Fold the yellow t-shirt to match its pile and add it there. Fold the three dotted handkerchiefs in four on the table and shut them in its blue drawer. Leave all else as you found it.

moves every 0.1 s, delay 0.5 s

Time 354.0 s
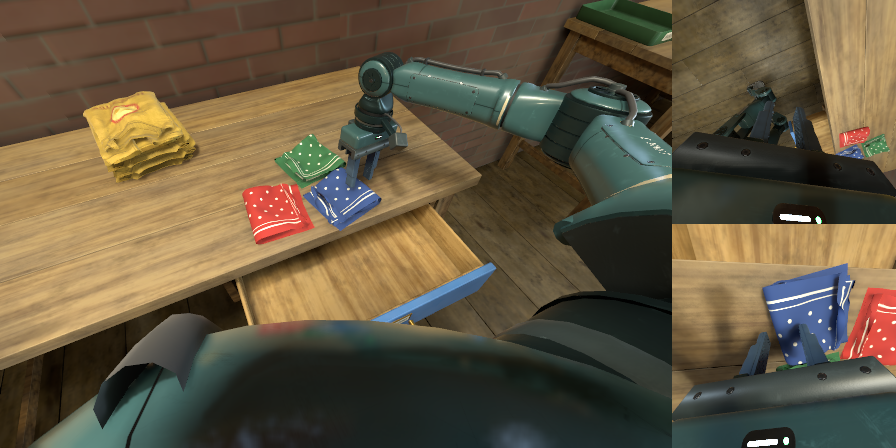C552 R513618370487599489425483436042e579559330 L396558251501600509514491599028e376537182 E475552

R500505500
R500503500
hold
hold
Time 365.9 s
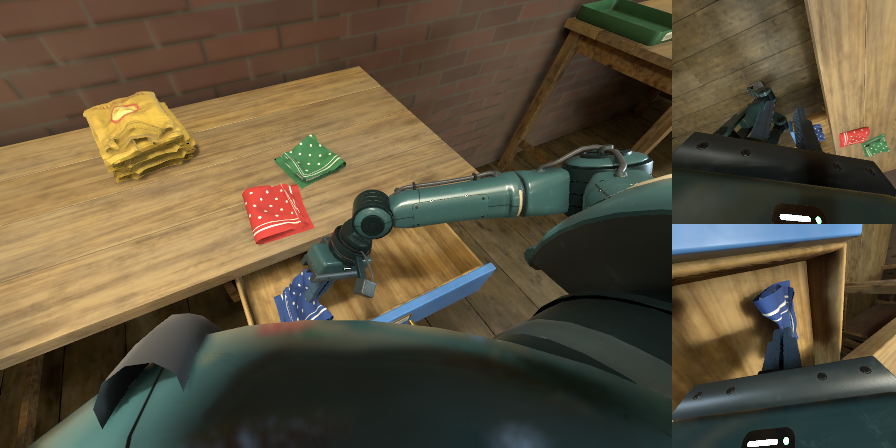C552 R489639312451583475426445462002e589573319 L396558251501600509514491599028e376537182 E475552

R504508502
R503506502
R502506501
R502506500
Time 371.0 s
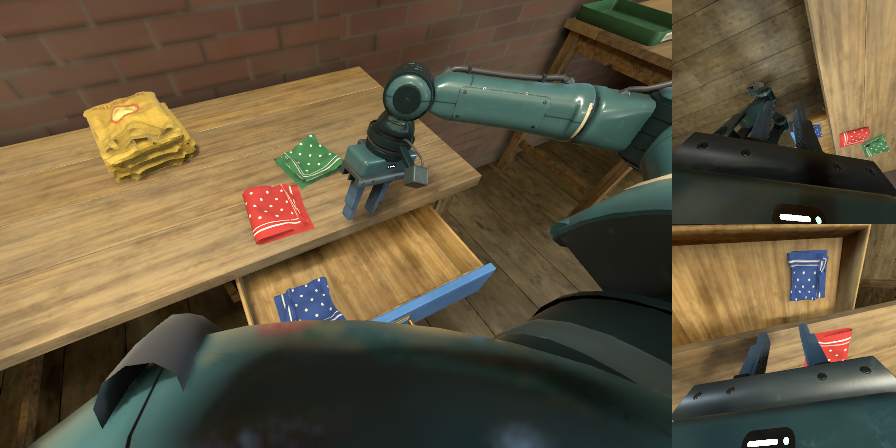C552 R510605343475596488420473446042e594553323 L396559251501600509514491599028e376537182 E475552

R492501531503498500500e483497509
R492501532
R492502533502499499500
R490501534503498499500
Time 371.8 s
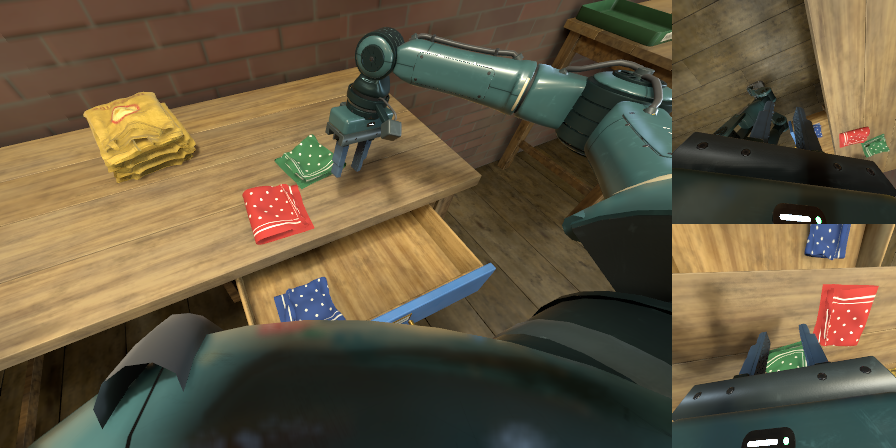C552 R504605368478597492423478440042e578554332 L396559251501600509514491599028e376537181 E475552

R488504537503499500500
R493502522502499500500
R498501507
hold
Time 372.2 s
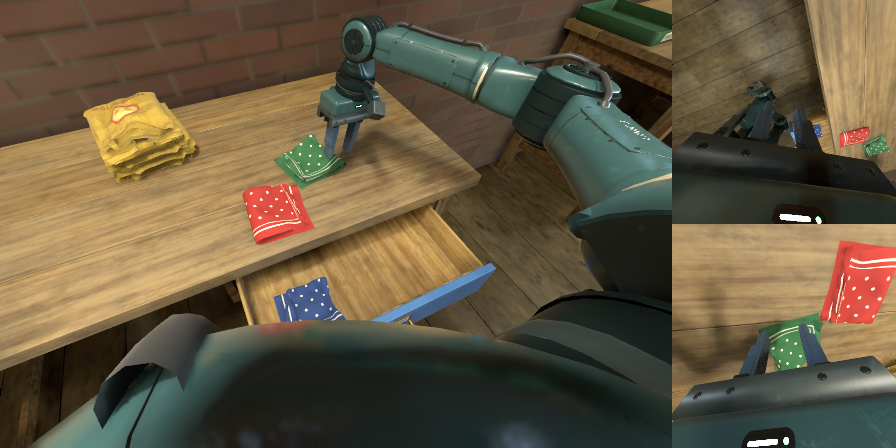C552 R499605384479598495424480438042e563553335 L396559251501600509514491599028e376537181 E475552

hold
R499509504501500499500
R498517507500500498500
R498519506500499497500
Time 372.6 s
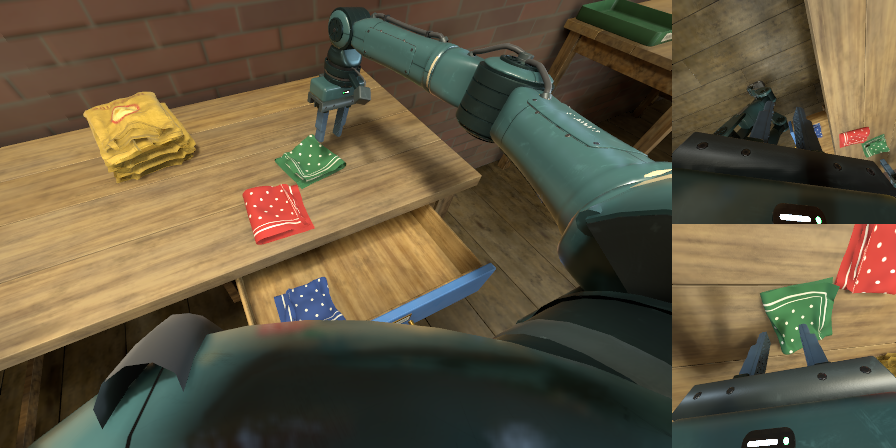C552 R496606396480598496426482436042e551552337 L396559251501600509514491599028e376537181 E475552

R498517505501499497500
R499515505501500497500
R499513504500500497500
R499510501
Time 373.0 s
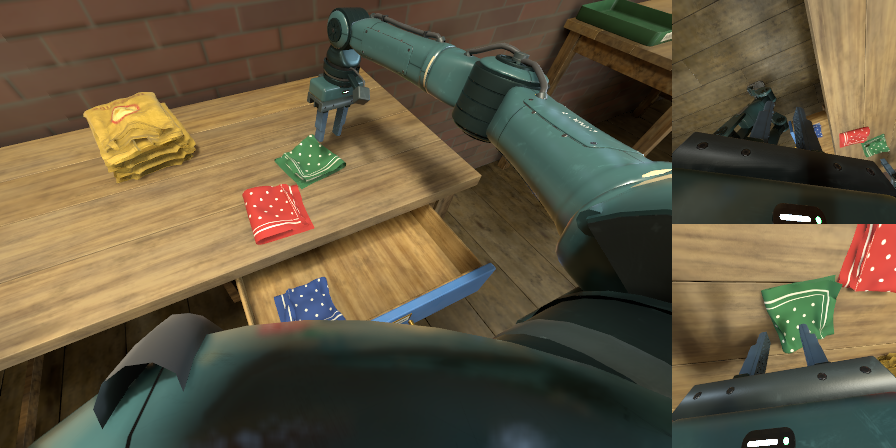C552 R495609397481598497425484435042e547553336 L396559251501600509514491599028e376537181 E475552

R500508500
R501508500
R500507500
R499506500
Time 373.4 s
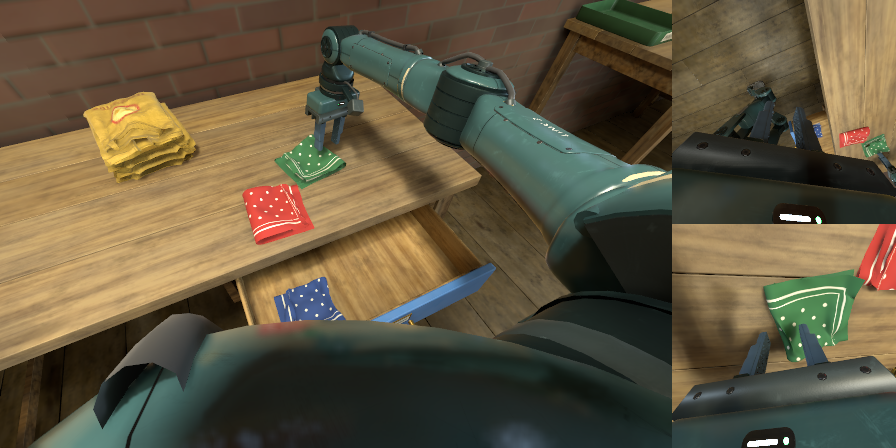C552 R495616399485599498425487435042e537555335 L396559251501600509514491599028e376537181 E475552

R500505500
R500503500
R500502501
hold
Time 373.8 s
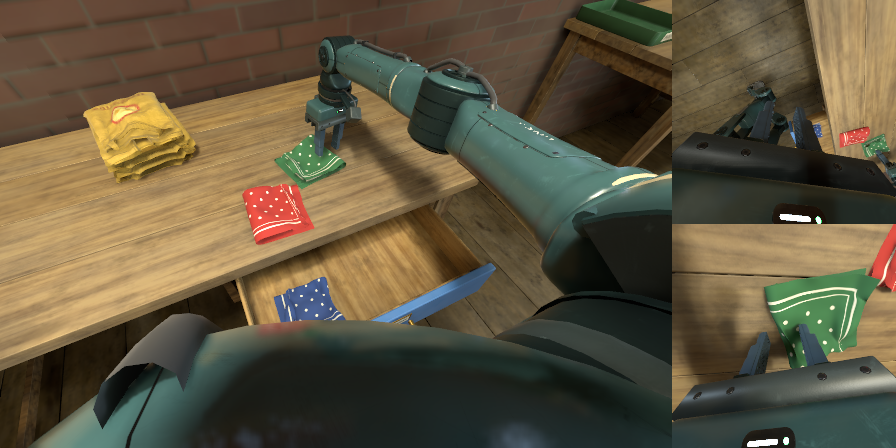C552 R494620399486599497425488435042e536556334 L396559251501600509514491599028e376537181 E475552

hold
hold
R500501500
hold
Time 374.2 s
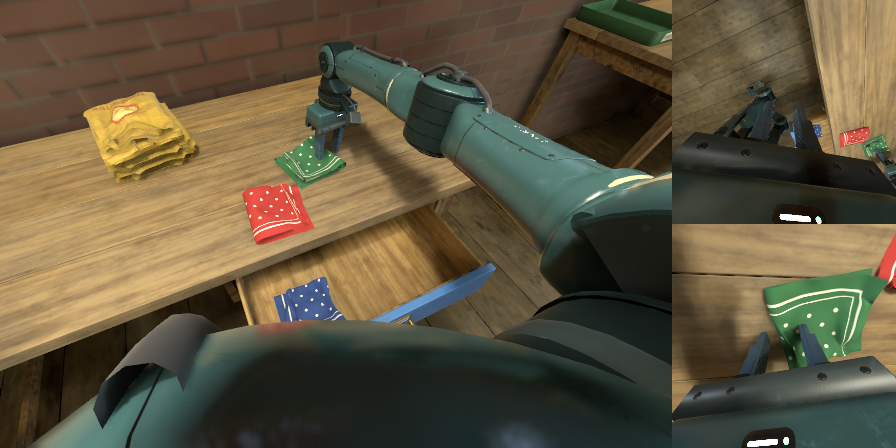C552 R495622400486599497425488435042e534556334 L396559251501600509514491599028e376537181 E475552

R500502500500499500497
R499502499
R498502498500500500492
R497502498
R497502498500500501495
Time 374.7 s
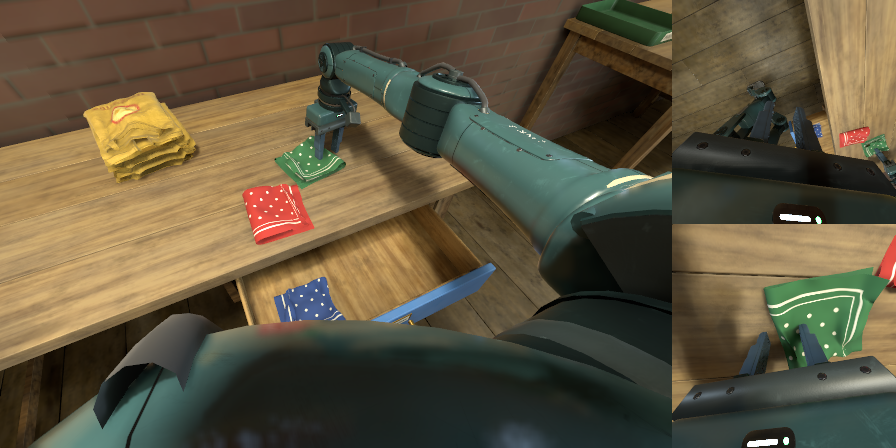C552 R494622400486599498425488435042e534556334 L396559251501600509514491599028e376537181 E475552

R497502497
R497501497499500500495
R497501497499500500500
R496501497500500501495
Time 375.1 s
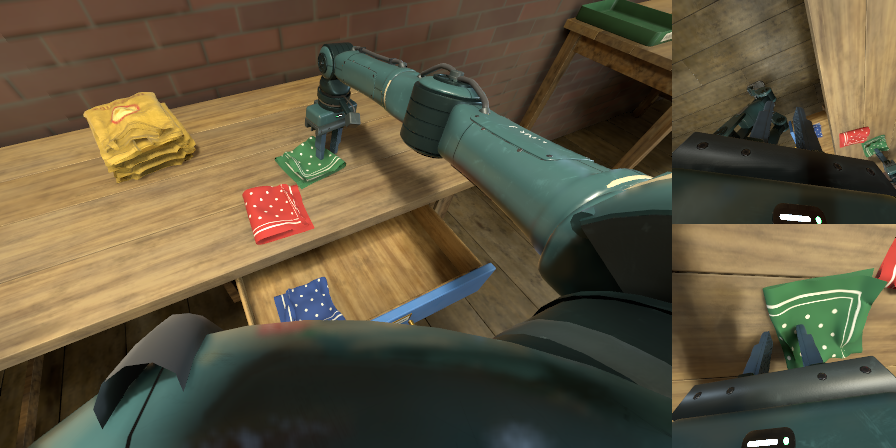C552 R494622400487599498425489434033e534556334 L396559251501600509514491599028e376537181 E475552

R498501498
R498501498500500500495
R498500498
R497500498499500500495
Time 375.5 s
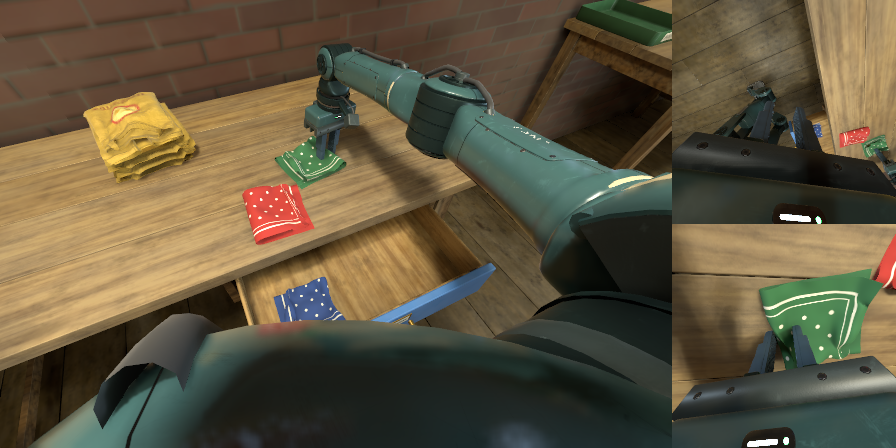C552 R493623399487599498425488434024e535557334 L396559251501600509514491599028e376537181 E475552

R498500499
R498500498500500501497
R498500498
R499500499500500500495
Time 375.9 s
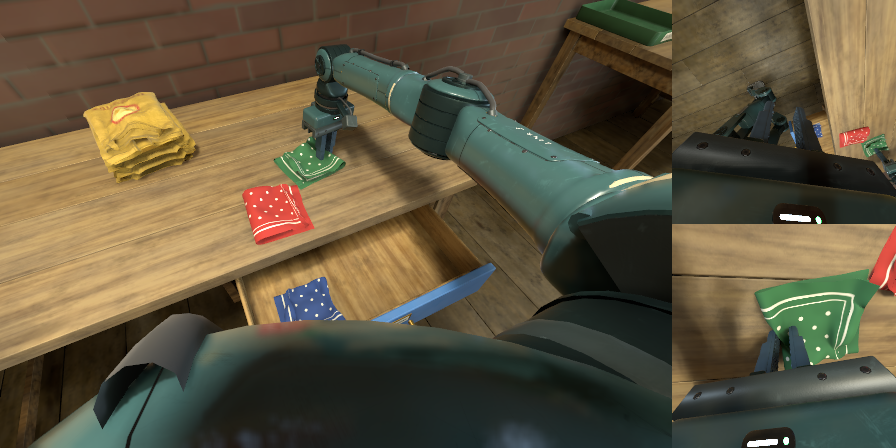C552 R492623398486599498425489434014e537558334 L396559251501600509514491599028e376537181 E475552

R498500499
R498499499
hold
R500500500
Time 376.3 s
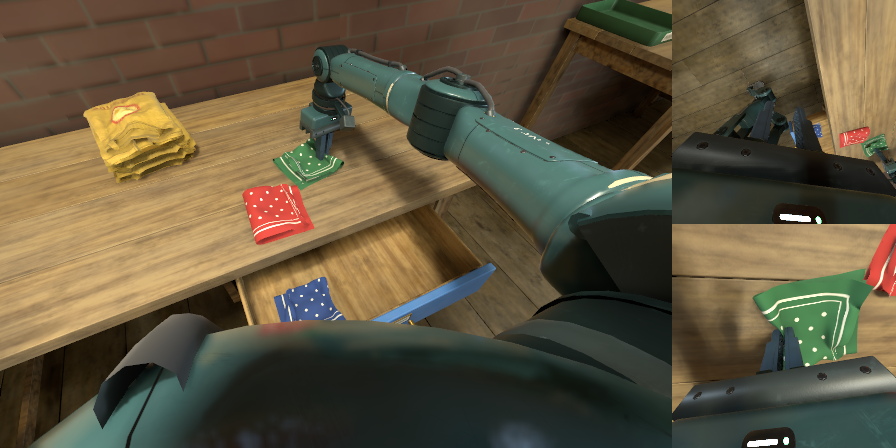C552 R491623397486599498425488434003e537558334 L396559251501600509514491599028e376537181 E475552

hold
hold
R499496499
R498491498
